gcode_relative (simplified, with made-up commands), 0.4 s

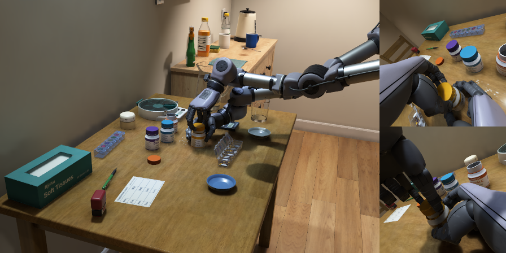R 713 132 35, 7 90 -42, 100 -8 0, 43, tips 16 17 124, 23 75 125, 5 76 125, -12 43 56, -28 40 51. L 716 131 85, 0 0 -100, -59 -81 0, 38, tips 14 -20 124, 23 -72 126, 5 -73 125, -12 -43 56, -28 -40 51. Base. Camera 458 1448 640, 20 -90 -39, -97 -23 3

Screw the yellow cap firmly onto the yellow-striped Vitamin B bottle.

T1 G91 G1 X0.0 Y0.0 Z0.0 A0.0 B0.0 C0.0 S28.7
T2 G91 G1 X-0.3 Y0.0 Z-3.0 A-0.3 B0.4 C0.0 S22.2
